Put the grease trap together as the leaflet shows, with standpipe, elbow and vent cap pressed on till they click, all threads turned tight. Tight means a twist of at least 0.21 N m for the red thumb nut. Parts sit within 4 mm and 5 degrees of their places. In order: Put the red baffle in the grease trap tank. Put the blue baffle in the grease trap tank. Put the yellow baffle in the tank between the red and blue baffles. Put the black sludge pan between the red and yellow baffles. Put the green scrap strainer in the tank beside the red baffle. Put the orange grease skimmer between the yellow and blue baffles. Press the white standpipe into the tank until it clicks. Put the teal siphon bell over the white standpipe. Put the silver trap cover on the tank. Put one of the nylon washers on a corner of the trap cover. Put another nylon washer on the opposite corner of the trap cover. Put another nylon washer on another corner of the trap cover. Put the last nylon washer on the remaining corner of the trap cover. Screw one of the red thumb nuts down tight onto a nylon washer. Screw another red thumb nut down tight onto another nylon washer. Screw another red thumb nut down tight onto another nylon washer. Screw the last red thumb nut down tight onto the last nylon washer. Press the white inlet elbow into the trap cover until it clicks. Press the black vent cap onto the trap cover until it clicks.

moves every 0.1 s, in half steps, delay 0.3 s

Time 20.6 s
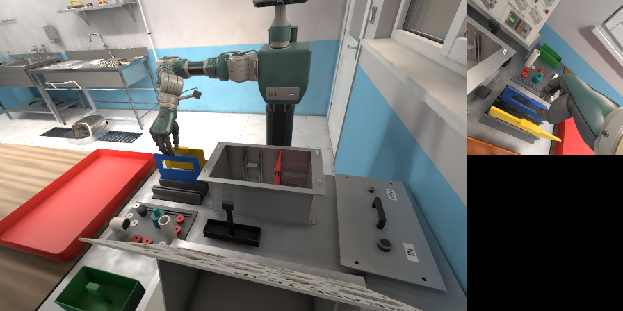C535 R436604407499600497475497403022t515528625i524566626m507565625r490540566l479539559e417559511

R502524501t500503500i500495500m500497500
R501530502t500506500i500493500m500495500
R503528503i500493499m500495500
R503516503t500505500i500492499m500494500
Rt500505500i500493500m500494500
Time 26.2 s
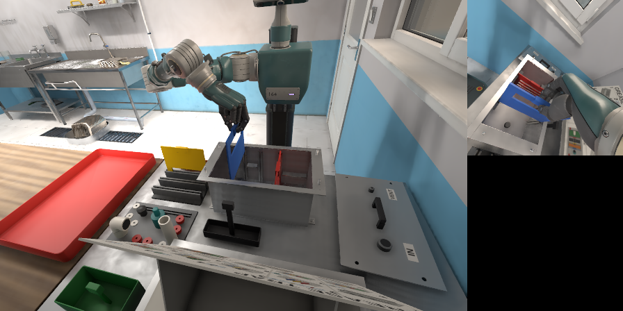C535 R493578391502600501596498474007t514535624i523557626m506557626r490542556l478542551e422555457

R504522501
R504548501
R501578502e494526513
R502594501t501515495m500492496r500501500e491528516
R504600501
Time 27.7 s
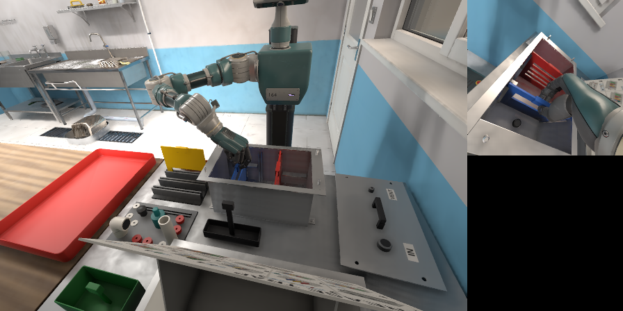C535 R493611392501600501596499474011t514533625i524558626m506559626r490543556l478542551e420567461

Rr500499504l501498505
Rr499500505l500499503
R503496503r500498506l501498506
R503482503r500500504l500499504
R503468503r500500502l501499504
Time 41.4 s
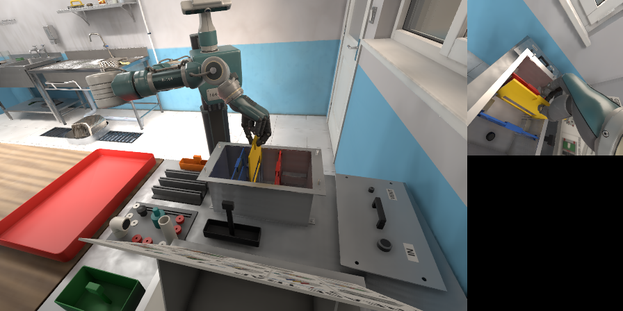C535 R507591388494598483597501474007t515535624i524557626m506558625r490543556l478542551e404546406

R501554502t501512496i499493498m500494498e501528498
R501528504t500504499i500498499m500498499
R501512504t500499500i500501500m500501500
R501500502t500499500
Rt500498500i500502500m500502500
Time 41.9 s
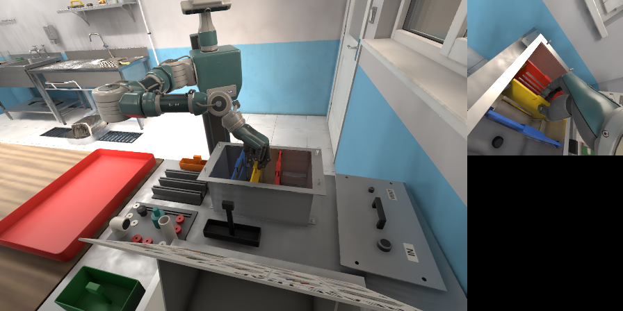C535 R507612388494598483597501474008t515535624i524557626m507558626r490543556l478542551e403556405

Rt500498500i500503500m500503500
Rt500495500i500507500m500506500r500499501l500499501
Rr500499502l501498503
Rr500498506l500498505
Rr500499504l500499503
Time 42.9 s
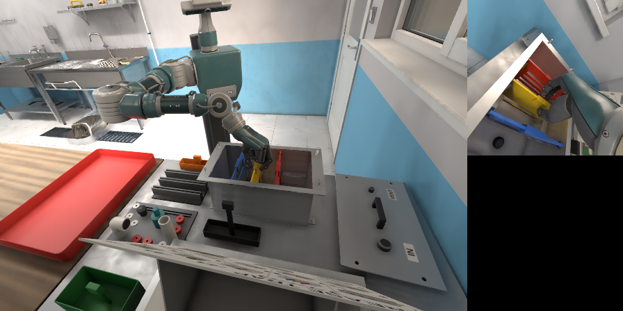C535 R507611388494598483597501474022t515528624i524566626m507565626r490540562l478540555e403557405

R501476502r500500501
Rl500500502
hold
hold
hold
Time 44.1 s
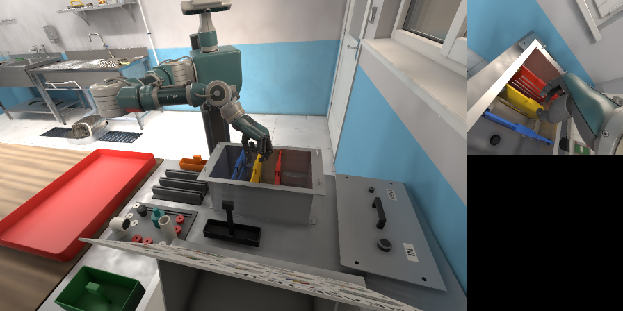C535 R507603388494598483597501474028t515524626i523572627m505560621r490540566l479539559e403553406

Rm500501493
hold
hold
hold
R493486488496500499500t500506502i500498501
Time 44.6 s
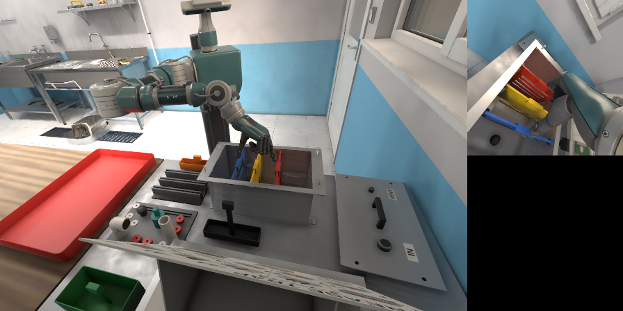C535 R507603388494598483597501474070t515489623i515604624m506544576r490540566l479539559e403553406

R481474470494500500500t500513502i500493501
R464472442491500502500t500517501i500488501
R454482425489498503500i500488500e465494513
R446492410489498501500t500509500i500489500e465502513
R444500408489500501500t500510500i500489500e472508511
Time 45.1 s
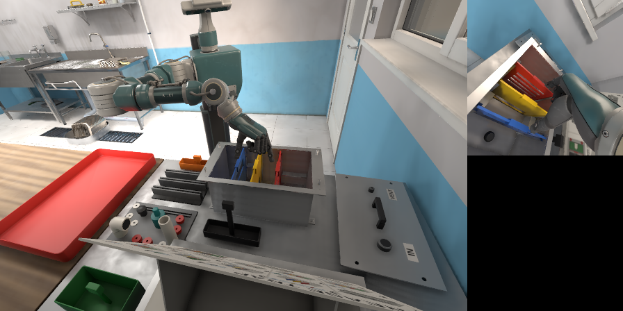C535 R504600383494598480597501474060t515496625i515599626m506544574r490540566l479539559e402552406

R446506408489500503500t500508500i500488500e479510509
R449512413489500503500t500505500i500491500
R461518431489500501500t500503500
R471528455491500502500t500503500i500498500
R485530477
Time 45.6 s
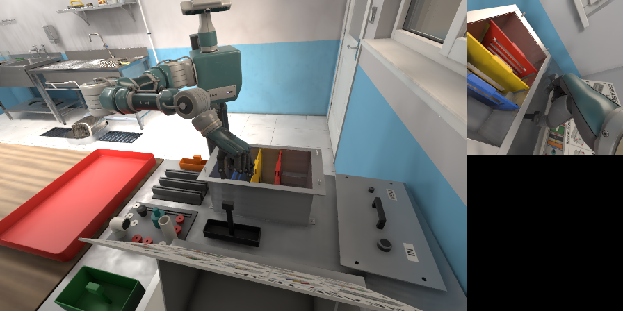C535 R490599359493596471597500475034t515513624i515580626m506544574r490540566l479539559e394553409

R495530495496500501500t501500500i500498500
R501518502t501504499i501494499m500500499r500500499l500500499
Rt500502500i499500500m501500500r499500500l500500501
R503498503500500500500i500501500m500500501r499500500
Rm500500501r500500501l500500501
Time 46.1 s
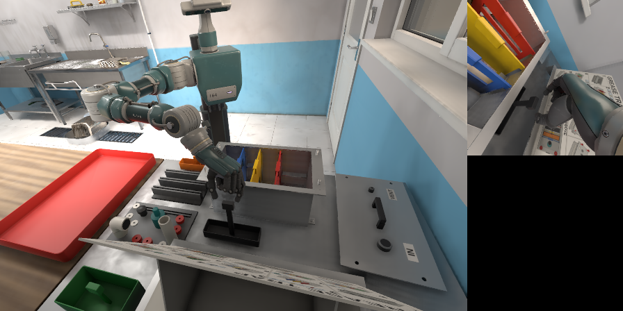C535 R485607350492594466597500476030t515515624i515576626m506544574r490540566l479539559e393557410

R503502503i500501500
R501512502
R501524504t500503500i500497500
R501530504502500501500t500505500i500495500r500500499
R503528505t500505500i500495500
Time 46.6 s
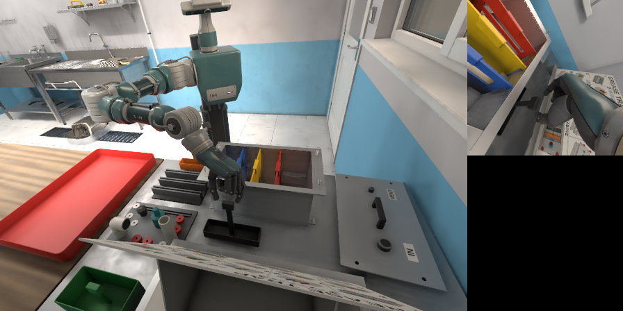C535 R485607350492594466597500476028t515517624i515576625m506544575r490540567l478539560e393557410

R503516503t500505500i500495500
R501506502t500504500i500495500
Rt500504500i500495500
Rt500504500i500495500
Rt500503499i500496499m500500499
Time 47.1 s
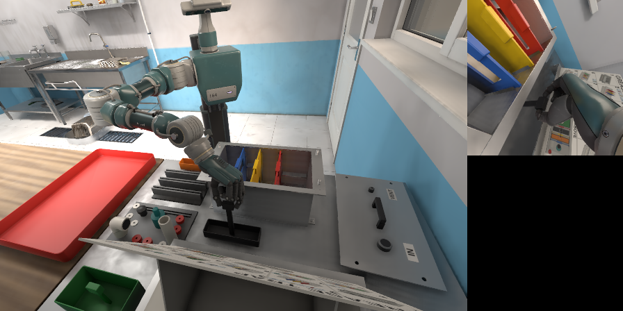C535 R485613351492594467597500476019t515523624i515570626m506544575r490540566l478539560e393560409

Rt501510497i501490497m500500497r500501498l501500498
Rt501516495i502484495r500500497
R501498502t501517495i502484495m500500497l501500497
R501494502t501517496m500500497r500500497
R502472501498494499500i502484495m500500497r500500497l501500497
R501448498498486499500m500500497r500500497
R500418494500474500500m500500497r500500497l500500498e499472502
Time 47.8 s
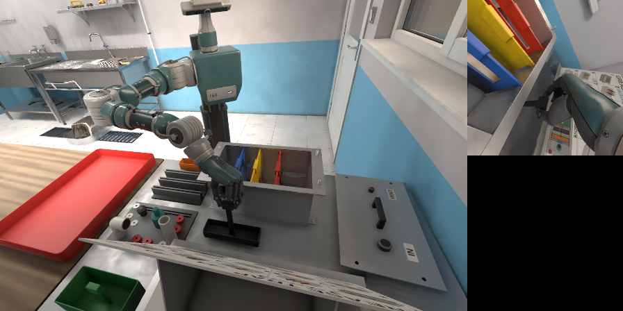C535 R485614350492594467597500476015t515525624i515567625m506544572r490540563l479539558e393560409

R498400491499466502500m500500497r500500497l500500498
R498388491499462502500
R498390491500462500500m500500497r500501498l500501498
R499388489500462500500
R500392492500460500500e543462487
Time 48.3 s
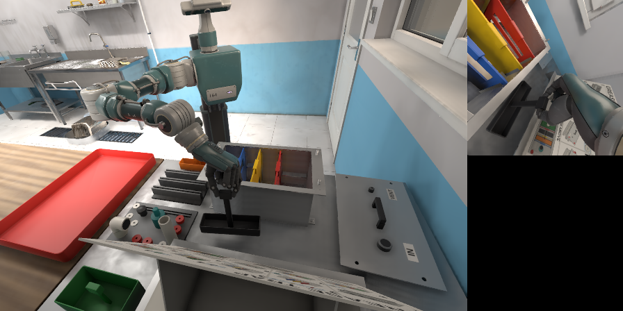C535 R485599349497594466600500492015t515525624i515567625m507544567r490540559l479540554e393555409

R504402501498460499500m500501498r499501499l500501499
R509414511498460501500
R518432524499462502500
R526444534499462502500r500501499l500501499
R534464549500462500500
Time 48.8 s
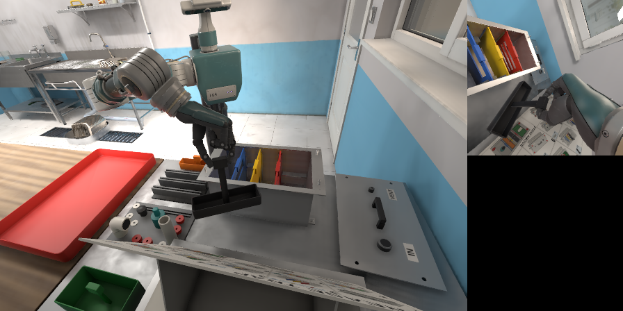C535 R485571346510594467596499527015t515525624i515567625m507544564r490541557l479541552e401547407

R539476561500460500500
R548494573500460500500e527498493
R554506581499462502500e522502496
R559512589499462502500e524508494
R560514591500462500500e529516491
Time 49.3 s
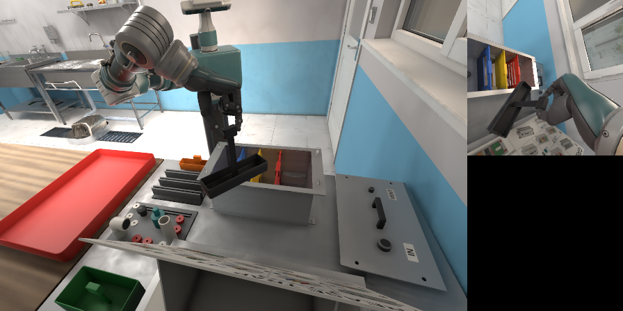C535 R492558356520594473581500559016t515525624i515567625m507545563r490542556l478542551e412543405

R559514589500462500500e533512493
R556514582500462500500e541510493
R550508568500464500500e550506493
R540508550500466500500e545506496
R523520521500468500500
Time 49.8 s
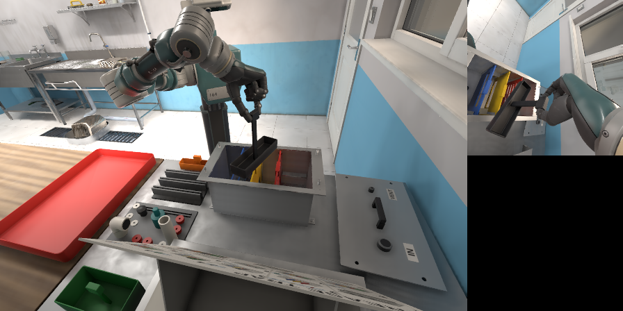C535 R507561378528594481556500583016t515525624i515567625m507545563r490542556l478542551e418545403

R509534496502472501500
R500542485502482501500
R496538491500490500500
R497524497
R499506502498498499500
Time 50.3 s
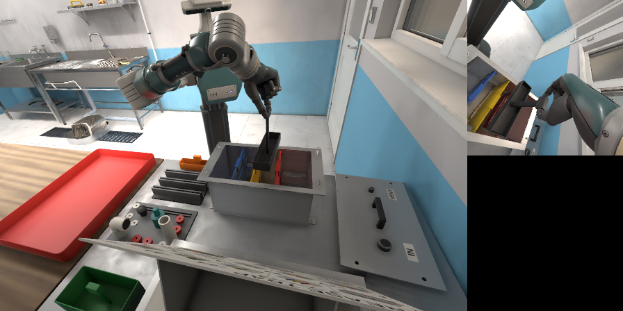C535 R515566388532594490529500596016t515525624i515567625m507545563r490542556l478542551e429547402

hold
hold
R503502503501498502500
R505506504
R505512505
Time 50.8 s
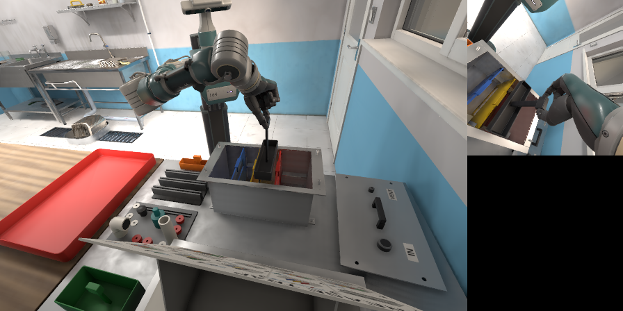C535 R514571386533594492524500597016t515525624i515567625m507545563r490542556l478542551e429550402

R503518505
R501520504
R501522502
R501522502e494506500
R501522502
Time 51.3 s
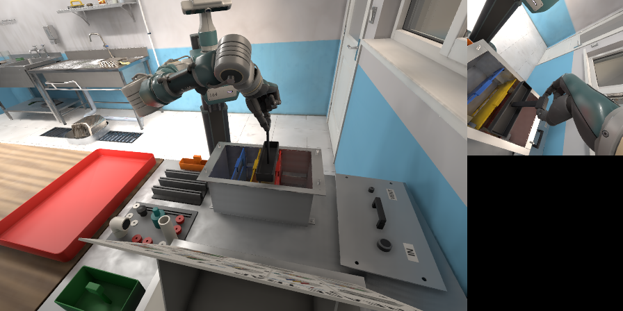C535 R515574386532594493523499597016t515525624i515567625m507545563r490542556l478542551e430552402

R499514502
hold
hold
hold
R504492501
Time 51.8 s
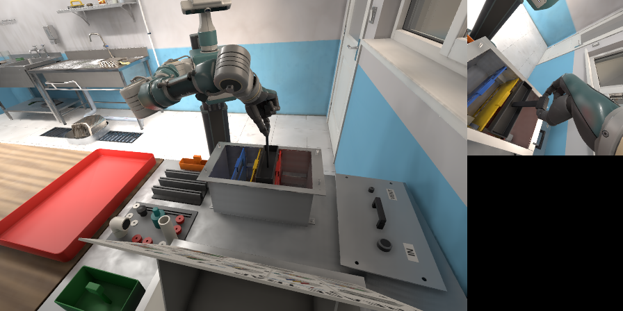C535 R514577386533594493523500597016t515525624i515567625m507545563r490542556l478542551e428553401

R504474501
R503460503
R500458506
R500472506
hold
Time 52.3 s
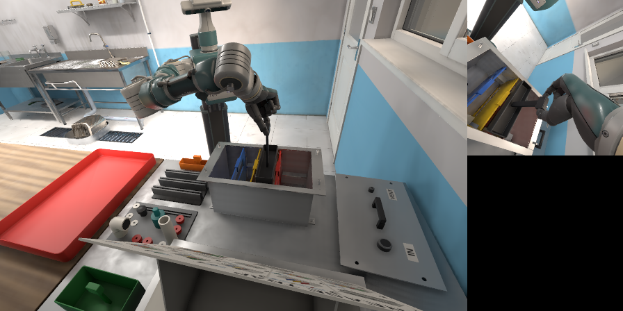C535 R515576386532594493523499597016t515525624i515567625m507545563r490542556l478542551e430552401

R501498502
Rt500517496r500501500
hold
hold
R501506502499500502500
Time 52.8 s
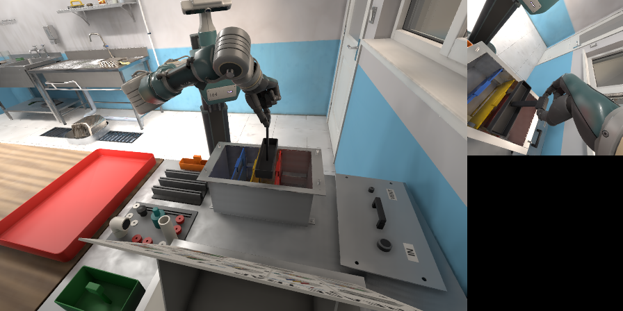C535 R515570386532594493523499597016t515525624i515567625m507545563r490542556l478542551e431550402

R501514502501500504500
R501518504501500504500
R501518504
R501520502
R501522502
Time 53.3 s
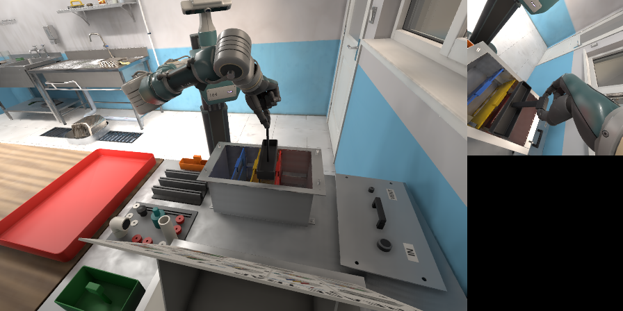C535 R515571386531595493523500597016t513525624i515567625m507545563r490543556l478542551e431550402

R501522502e494508500
R501522504t503517496i503484496
R501514504
hold
hold
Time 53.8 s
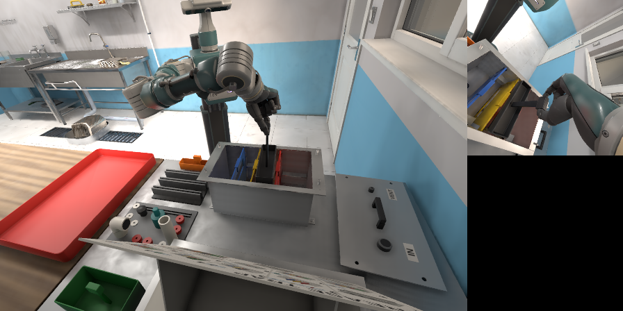C535 R515577386530595493523500597016t513525624i515567625m507545563r490543556l478542551e430553401

R501494502
R501476502
R501462502
R501458504
R501472504
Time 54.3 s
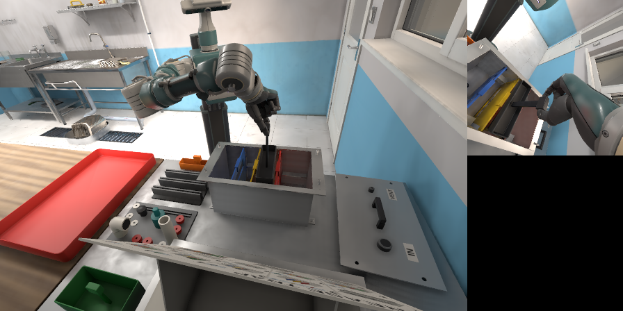C535 R514577386531595493523500597016t514525624i516567625m507545563r490543556l478542551e430552401

R501488504
hold
hold
R501506502501504498500
R499514502501506496500
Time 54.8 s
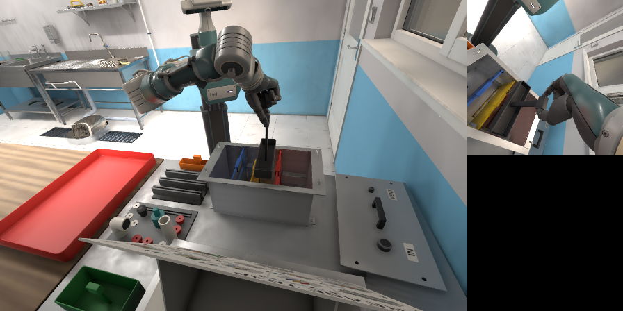C535 R515570386530595493523500597016t514526624i516567625m507545563r490543556l478542551e431549402

R499518502
R501518502e494506500
R503520503
R501522504
R499524504
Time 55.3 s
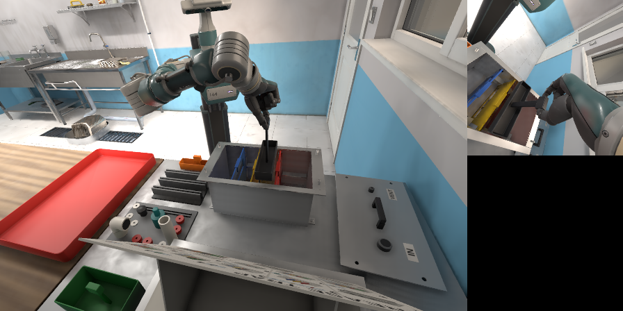C535 R514572386532595493526499597016t514526624i516567625m507545563r490543556l478542551e429551402

R501522502
R503514503
Rt503517495
hold
hold
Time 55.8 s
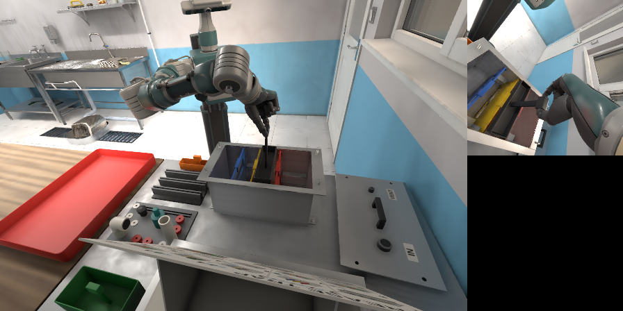C535 R514578386532595493526499597016t514526624i516567625m507545563r490543556l478542551e428554401

R501522502
R501550502
R499580502500502500500e488540497
R501596502e490546499
R501604502e494550500
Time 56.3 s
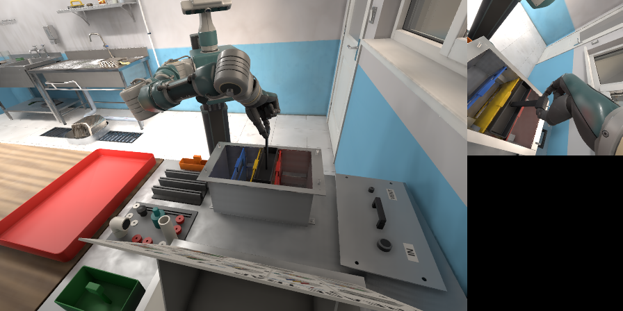C535 R515580386532594493526499597015t516526624i516567625m507545563r490543556l478542551e428555401

R501600502e498548501
R501580502
R501556504t501512497i501488497
R501530504t500504499i500496499
R499512502499500502500t500499500i500501500
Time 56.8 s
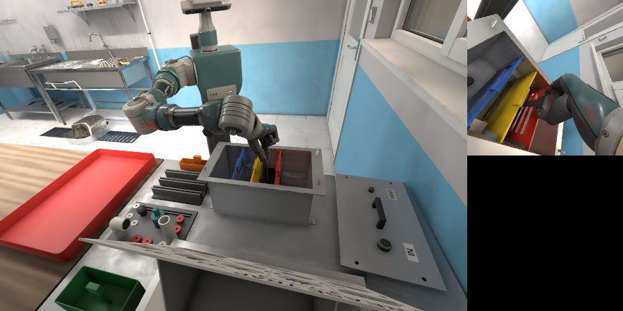C535 R515604386532595493526498597015t516526624i516567625m507545563r490543556l478542551e425567401

R502498501t500499500i500501500
R501496502t501498500i501501500
Rt500498500i500502500
Rt500494500i500506500m500500502r500499501l500499501
Rt500494500i500506500m500499506r500497503l500500503
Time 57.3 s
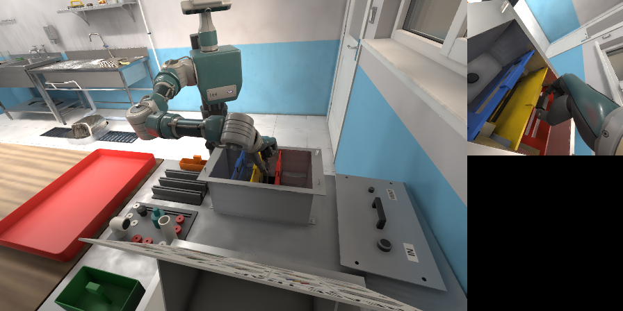C535 R515612386532595493526498597018t515524624i515569626m507545563r490543556l478542551e425571402

Rt500495500i500505500m500498507r500498506l500499504
Rm500499507l501498506
R501494502i499501500m500500506r500500503
R501478502r500500502l500499502
R501462502500502500500r500500502l500500502
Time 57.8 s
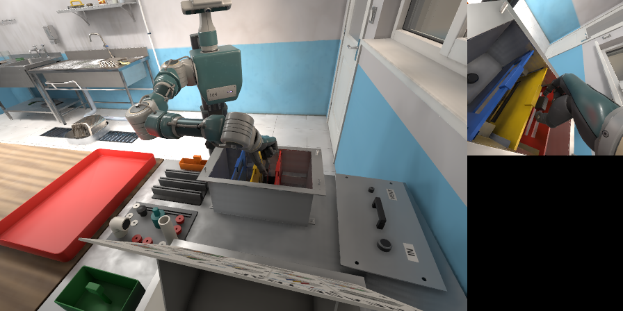C535 R515612386531595493526498597027t515518624i516576626m507544568r490540559l478542554e425570402

R498454501499506498500r500500502
R487456494499514498500r500500502
R465460478497524497500m500500501r500500502e451480503
R444464462495532496500r500500502l501499501e431482508
R425474448493536494500e417490515
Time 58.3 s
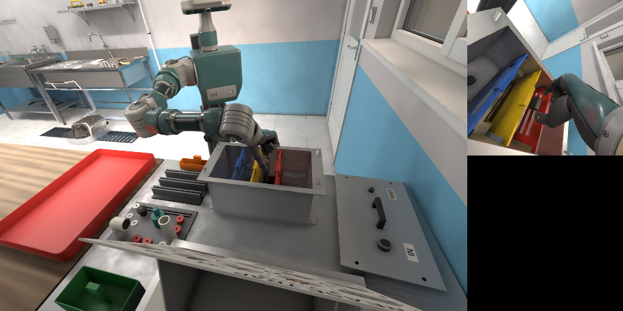C535 R514605386532594492528499596028t515517624i515576626m507544574r490540564l478540559e424568402

R415486439493538494500e416498520
R410496436493538496500e419498523
R408502435492536498500e424500527
R408506435492534498500e435504526
R408508433493534496500e438502529
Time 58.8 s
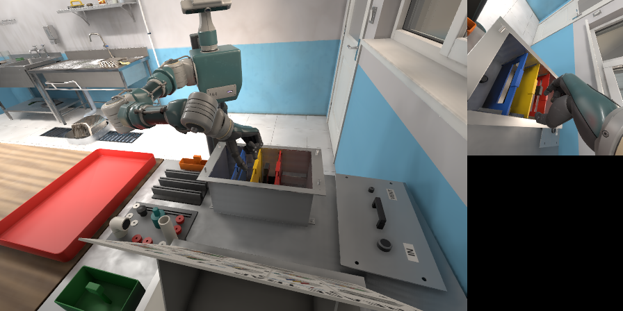C535 R499598375532592479553501585028t515517624i515576626m507544574r490540566l479539560e406564404

R408510433493534496500
R408510435493534496500
R410510436492534498500
R410508434492534498500
R410508434492534498500
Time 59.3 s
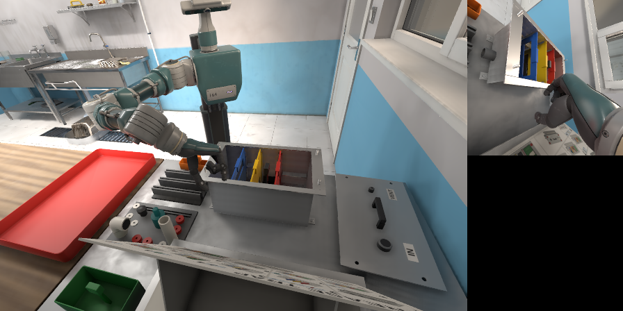C535 R475599356526590464577503564028t515517624i515576626m507544574r490540566l479539560e389565412

R410510436493534496500e475498516
R410508436493534496500
R410508434490534497500
R410510434490534497500
R410514434492534498500
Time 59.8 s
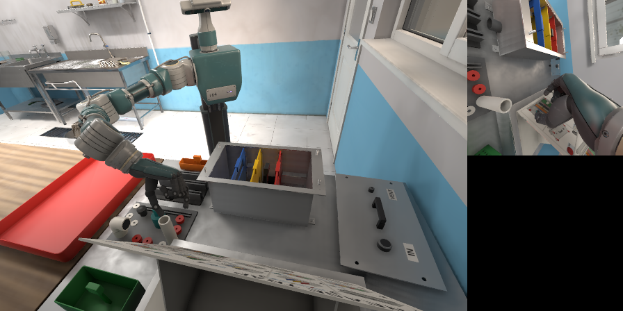C535 R451602338516587453593504537028t515517624i515576626m507544574r490540566l479539560e380566417

R412516436492534498500
R414522437492536498500e507508496
R419532440490538497500e508510494
R428540445490538497500e509512496
R450548463492532500500e507518496
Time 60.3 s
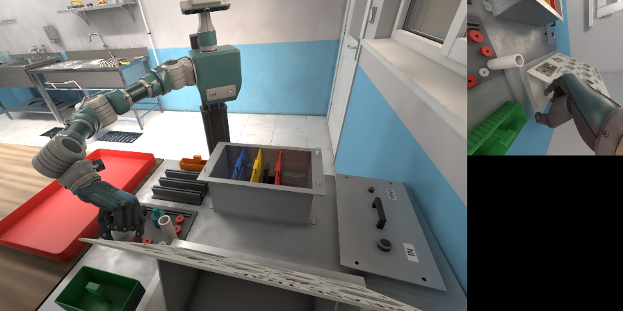C535 R427606319502583444600502508028t515517624i515576626m507544574r490540566l479539560e377568419

R473546478494526500500e507522498
R491542493496514501500
R500532500498506501500
R501518504
R503504505
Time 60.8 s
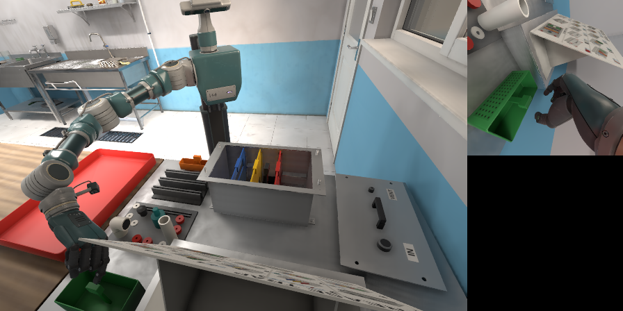C535 R410616306486579441597500478028t515517624i515576626m507544574r490540566l479539560e379571419

hold
hold
hold
hold
R503496503
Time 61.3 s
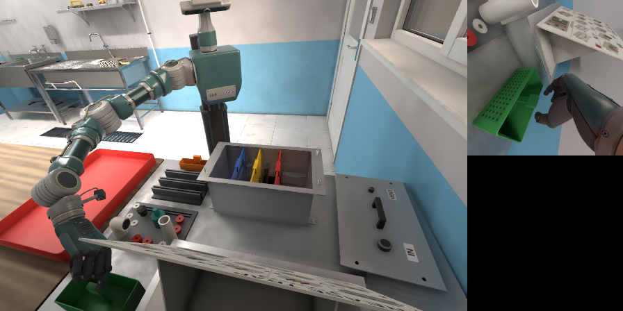C535 R409621306484579440597500475028t515517624i515576626m507544574r490540566l479539560e379573419

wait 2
R503500505
R503512505
R502524507t499503500i500496500
R501528504t499505500i500494500
R501524502i500494500
R501516502t500504500i500494500
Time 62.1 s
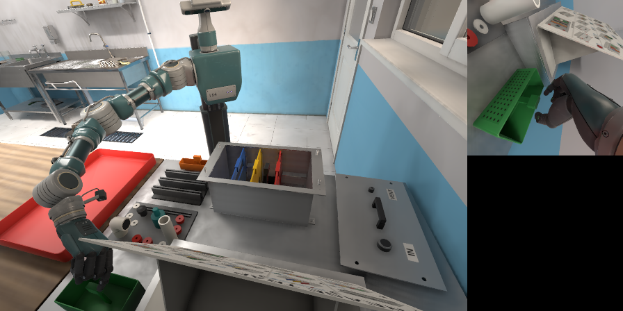C535 R410623306484579440597500475028t515517624i515576626m507544574r490540566l479539560e379574419

Rt500504500i500494500
Ri500494500
R503496505t500504500i500499499
Ri501495499
Rt501510498i502489497m500500497r500500498l500500498
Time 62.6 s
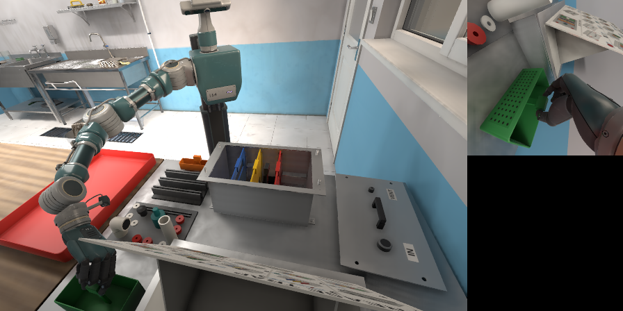C535 R410628306485579440597500475018t515523624i515568626m507544574r490540566l479539560e380576419

Rt502515496i503482495r500500497
Rt501517496i502482495m500500497l501500497
R503494505t501517495i502482494m500500497r500500497l501501497
R506474514501496498500i502482495m500500497r500500497
R510450525501492498500m500500497r500500497l500500497
R516422542498488499500m500500497r500500497l500500498
